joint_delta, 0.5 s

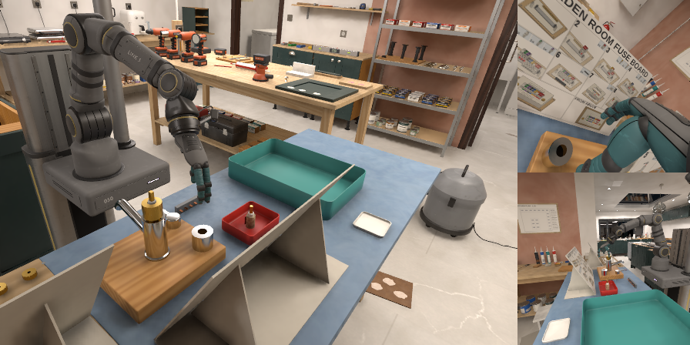R joints 6 11 9 98 -31 42 49, 547 -26 198, 0 0 -100, 88 -48 0, 70, tips 12 -2 104, 20 81 106, 5 81 105. Torso joints 548. Base. Camera 991 -430 560, -52 72 -47, 79 61 6

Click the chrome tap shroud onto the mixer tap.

R476577489570349402694499t499500500i500500500m500500500 T501 B500500500
